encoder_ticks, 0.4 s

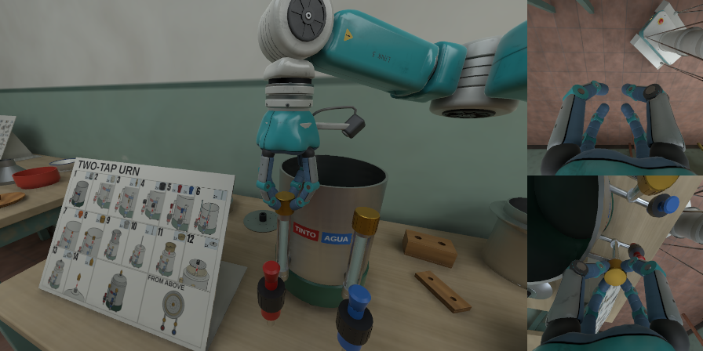R joints 58 55 -51 123 -98 101 153, 371 -210 257, 0 1 -100, -23 97 1, 23, tips 0 -19 123, 19 0 122, 0 17 123, -17 0 123. L joints 61 88 -49 125 -80 92 -43, 354 353 332, 0 -1 -100, -10 -100 1, 30, tips 0 22 123, 22 0 123, 0 -22 123, -22 0 123. Torso joints 501. Base. Camera 157 -47 394, 80 -48 -35, -51 -86 0
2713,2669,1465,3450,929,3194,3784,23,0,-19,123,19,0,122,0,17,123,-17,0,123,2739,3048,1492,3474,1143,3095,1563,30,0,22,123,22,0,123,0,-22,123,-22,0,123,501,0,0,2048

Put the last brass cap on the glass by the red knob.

2707,2665,1470,3454,923,3199,3912,8,0,-1,113,-5,-4,108,1,-8,108,7,-4,108,2739,3048,1492,3474,1143,3095,1563,30,0,22,123,22,0,123,0,-22,123,-22,0,123,501,0,0,2048
